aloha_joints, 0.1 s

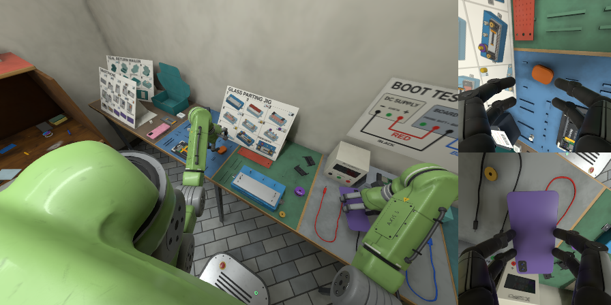R joints 8 -7 74 57 117 158 -10, 533 -239 125, 14 7 -99, -44 90 0, 58, tips 18 -37 143, 18 37 143, -18 37 143, -18 -39 143. L joints 29 -9 65 64 53 -119 15, 555 402 99, 44 0 -90, -90 0 -44, 59, tips 18 37 138, 18 -37 138, -18 -38 138, -18 38 138. Torso joints 700. Base. Camera 98 43 691, 54 35 -76, 54 -84 0
[0.513, -0.160, 1.140, 1.112, 0.923, -2.076, 0.262, 0.47, 0.018, 0.037, 0.138, 0.018, -0.037, 0.138, -0.018, -0.038, 0.138, -0.018, 0.038, 0.138, 0.139, -0.126, 1.289, 1.000, 2.035, 2.760, -0.173, 0.46, 0.018, -0.037, 0.143, 0.018, 0.037, 0.143, -0.018, 0.037, 0.143, -0.018, -0.039, 0.143, 0.700, 0.000, 0.000, 0.000]

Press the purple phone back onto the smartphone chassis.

[0.514, -0.159, 1.140, 1.112, 0.923, -2.075, 0.261, 0.47, 0.018, 0.038, 0.137, 0.018, -0.038, 0.138, -0.018, -0.038, 0.138, -0.018, 0.037, 0.138, 0.014, -0.143, 1.270, 1.060, 2.067, 2.732, -0.186, 0.34, 0.018, -0.034, 0.143, 0.018, 0.030, 0.141, -0.018, 0.030, 0.142, -0.018, -0.030, 0.141, 0.700, 0.000, 0.000, 0.000]
